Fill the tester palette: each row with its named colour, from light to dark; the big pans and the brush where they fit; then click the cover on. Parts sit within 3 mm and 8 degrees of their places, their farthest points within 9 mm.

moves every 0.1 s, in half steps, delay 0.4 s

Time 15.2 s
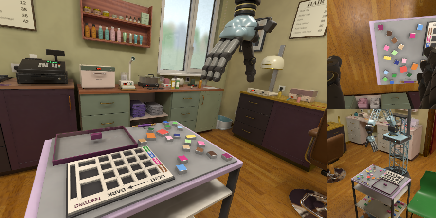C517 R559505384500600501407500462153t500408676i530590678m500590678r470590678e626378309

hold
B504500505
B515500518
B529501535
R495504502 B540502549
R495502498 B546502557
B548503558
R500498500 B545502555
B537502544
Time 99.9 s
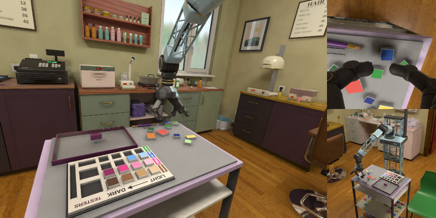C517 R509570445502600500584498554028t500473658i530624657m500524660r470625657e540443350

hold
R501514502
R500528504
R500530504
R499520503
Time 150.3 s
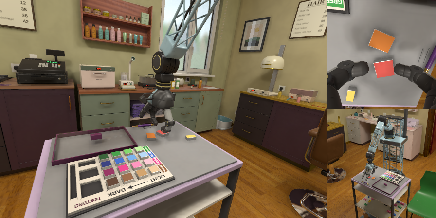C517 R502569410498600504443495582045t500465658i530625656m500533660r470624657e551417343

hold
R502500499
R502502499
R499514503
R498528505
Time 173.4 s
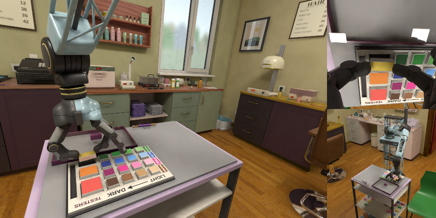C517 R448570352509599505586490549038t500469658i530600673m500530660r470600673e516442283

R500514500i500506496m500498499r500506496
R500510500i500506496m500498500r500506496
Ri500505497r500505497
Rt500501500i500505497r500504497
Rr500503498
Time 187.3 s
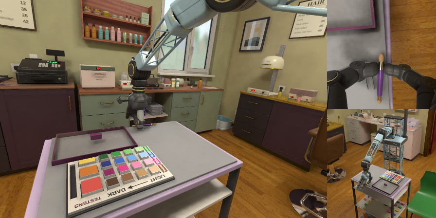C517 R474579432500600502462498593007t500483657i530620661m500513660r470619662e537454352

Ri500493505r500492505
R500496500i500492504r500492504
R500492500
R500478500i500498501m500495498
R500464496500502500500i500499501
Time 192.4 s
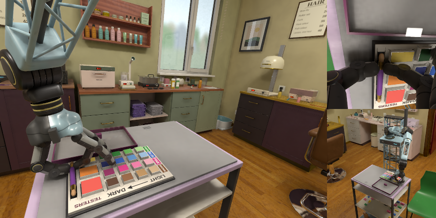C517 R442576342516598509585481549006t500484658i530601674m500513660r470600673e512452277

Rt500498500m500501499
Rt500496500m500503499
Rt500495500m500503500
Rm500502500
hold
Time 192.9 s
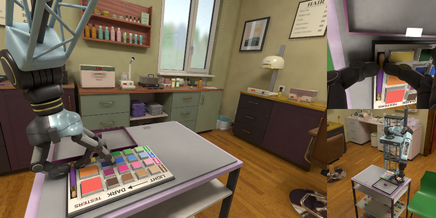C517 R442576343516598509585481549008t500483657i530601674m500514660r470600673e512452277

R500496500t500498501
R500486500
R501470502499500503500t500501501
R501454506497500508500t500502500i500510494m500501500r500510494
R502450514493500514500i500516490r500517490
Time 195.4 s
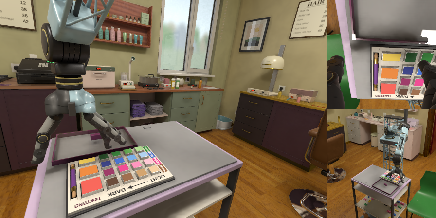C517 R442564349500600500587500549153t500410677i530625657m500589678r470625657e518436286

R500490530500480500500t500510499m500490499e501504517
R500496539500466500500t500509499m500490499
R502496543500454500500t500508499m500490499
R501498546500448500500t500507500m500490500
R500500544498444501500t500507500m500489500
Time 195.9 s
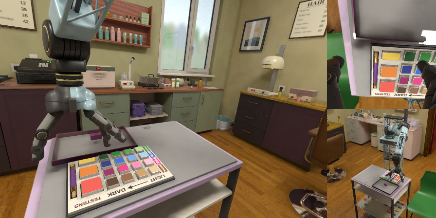C517 R442561351500600500584500554142t500416677i530625657m500581679r470625657e519436288

R501500546498444501500t500507500m500489500
R501500548501444502500t500507500m500488500
R499498547501444502500t500508499m500488500
R501498546498444501500t500508499m500488500
R501500546498444501500t500509500m500488500
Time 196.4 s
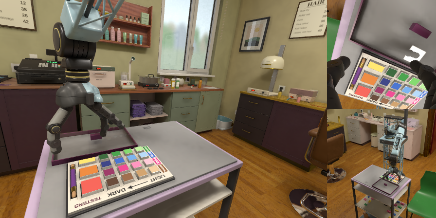C517 R441561363501600500551500586115t500427676i530625657m500565678r470625657e520437301

R499500547501444502500t500509500m500489500
R501500546501444502500t500510500m500489500
R501500546500446500500t500510500m500488500
R501500541498450501500t500509500m500488500
R500502530498456501500t500510500m500488500e506516528
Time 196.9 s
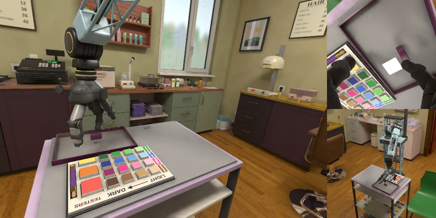C517 R441561375500600500500500600086t500438676i530625657m500547678r470625657e522440314

R501502522501470502500t500511500m500490500
R499504512501482502500t500512500m500495500
R500502504500492500500t500512500m500497500
Rt500512500
R501500497500500500500t500512500
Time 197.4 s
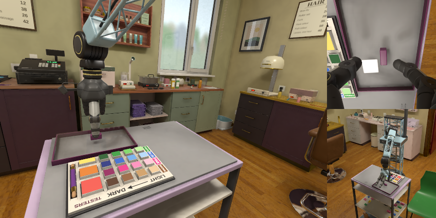C517 R441561386500600500455501589056t500451676i530625657m500530678r470625657e524444323

Rt500501499i500499501m500496499r500499501
Rt500503499i500496503m500492498r500495504
R500502500t500502500i500499500m500499500r500499500
R497514499501502502500t500504500i500501499m500500501r500501499
R497524497t500504500
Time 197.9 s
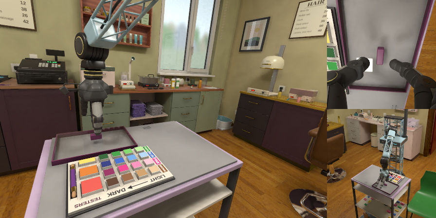C517 R441562386500600500450500586035t500467676i530625657m500526678r470625657e524444324

R498530496501502502500t500504501
R499526498t500504500
R500518500t500501500i500499501m500497499r500499501
R501510502t500504499i500495505m500493498r500494505
Rt500502500i500500499m500501500r500499500
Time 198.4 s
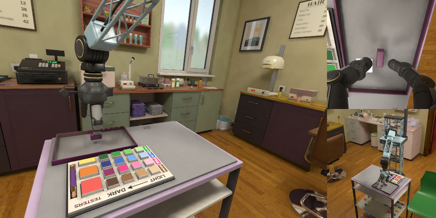C517 R440565386499600500451500587030t500470675i530625657m500523678r470625657e523446324

Ri500501499r500501499
Ri500504496m500504501
hold
Rt500501500i500503497m500498500
Rt500505500m500496500
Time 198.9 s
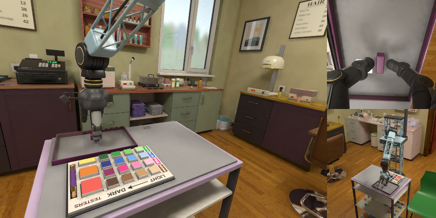C517 R440569386499600500451499587022t500474675i530622660m500519677r470621660e523447324

Rm500496500
R500500500m500496500
Rt500501500m500496500
Rt500499500m500496500
Rm500496500
Rm500496500
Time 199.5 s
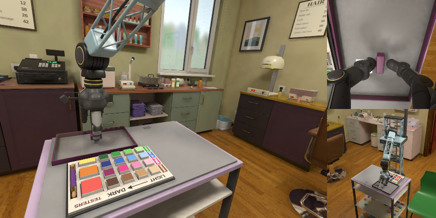C517 R440569386499600500451499587019t500478676i530621661m500520678r470625657e523447324

Rt500501500m500499500
Rt500506498i500502498m500493497r500497503
Rt500510496i500498501m500487494r500493506
Rt500512496i500495504m500484493r500493506
R500496500i500493505r500492506
R500482500i500495504r500492506
R505466496i500497502r500492506
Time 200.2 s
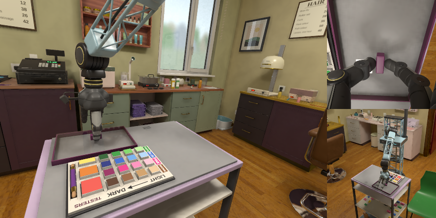C517 R440569386499600500451499587013t500478676i530620661m500514678r470624658e523448324

R519460479m500484493r500492505
R536464458i500500499r500492505
R550478436i500501499r500492505
R561490425r500492505
R566498421r500492504
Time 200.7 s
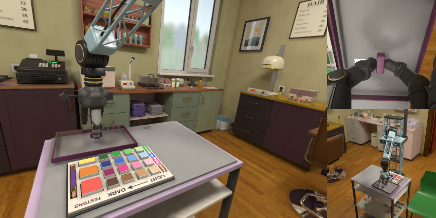C517 R440566386499600500451499587011t500480675i530608670m500514677r470613666e524445323

R565498419
R567496418e520440447
R564496422498498496500r500496501e521446449
R555498432500498496500
R546500447
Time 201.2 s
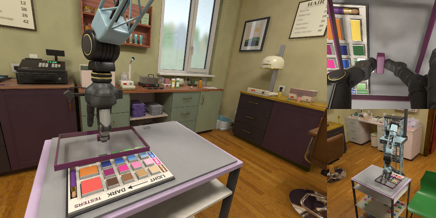C517 R454562369498600501451498587011t500480675i530603673m500514677r470601674e529424312

R533500461
R520500476
hold
hold
hold
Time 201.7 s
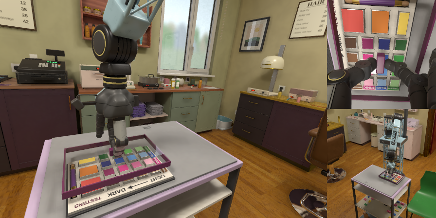C517 R470562350499600501450499587011t500480675i530603673m500514677r470594676e535411301

hold
R499506498500498500500
R499514498501498502500
R499516498
R502514499
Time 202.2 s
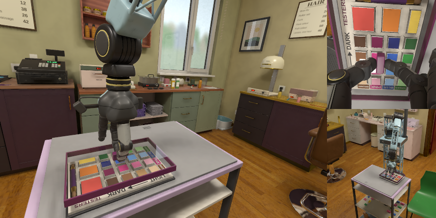C517 R473562347500600501450499587011t500480675i530603673m500514677r470594676e536409299

R502512499
R500512500
R500508500
R500504500
hold
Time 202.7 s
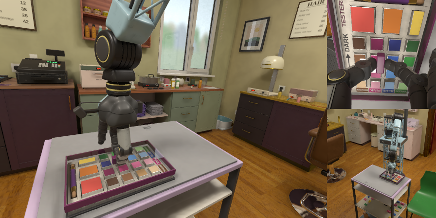C517 R473565347499600501449499586011t500480675i530603673m500514677r470594676e535411300

hold
R500502500
R500506500
R500510500
R500514500
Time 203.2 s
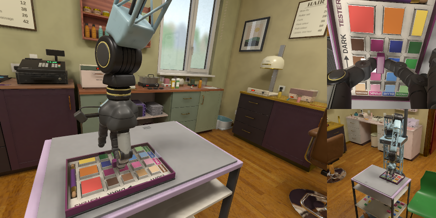C517 R473568347499600501449499586011t500480675i530603673m500514677r470594676e534412300

R500518500
R500522500m500486494
R500522500
hold
R500520500
hold
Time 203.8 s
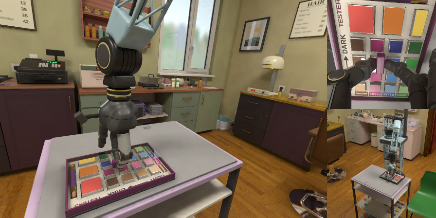C517 R473568347499600501449499586010t500480675i530603673m500514677r470594676e534413301

hold
R500510500
R500500500
R500496500
R500492500
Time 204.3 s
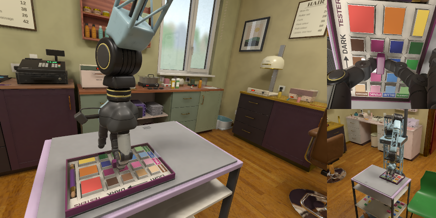C517 R473569347499600500449499586010t500480674i530603673m500514676r470594676e534413301

hold
hold
R500498500m500484493
hold
hold
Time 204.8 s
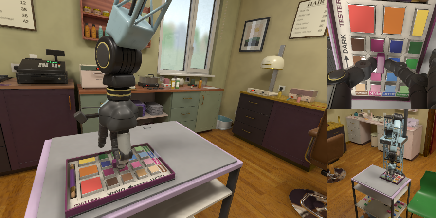C517 R473568347499600501449499586011t500480675i530603673m500514677r470594676e534412301

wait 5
Ri500506496m500485494
R500500500t500505498i500502499m500493497
Rt500499500i500501500m500499500
Rm500501500
Rt500499500
Rt500499500i500499501m500501500
Rt500498500i500501499m500502500r500504498
Rt500494500i500505497m500507500r500507497
Rt500491500i500513491m500511500r500515492
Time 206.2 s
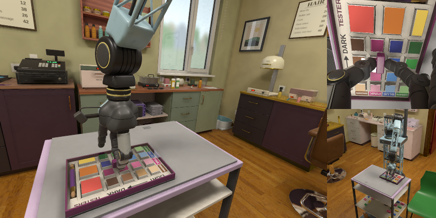C517 R473568347499600501449499586015t500478676i530604673m500516678r470594676e534412301

Ri500513491m500510500r500516491
Rt500496500i500507494r500519488
Ri500505496r500516489
Ri500507494m500502500
R500490500i500509493r500506495
R501476502
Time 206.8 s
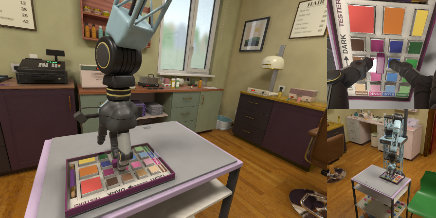C517 R473568347499600501449499586034t500470676i530615665m500527678r470613666e534412301

R500458500
R500446500i500501499
R503436492i500502498
R507430482
R510434474
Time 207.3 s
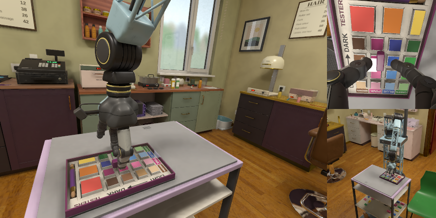C517 R473565347499600501450499586036t500470676i530623658m500529678r470624658e535411300

R513448470
R512466473
R508480479
R503490488
R500496496
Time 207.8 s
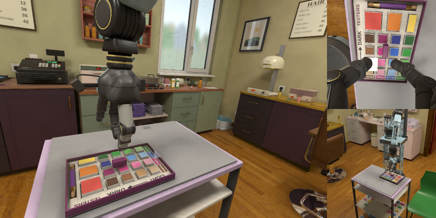C517 R474548343498600501450498586036t500470676i530623659m500529678r470624657e543400295

hold
hold
hold
hold
hold
R499500498
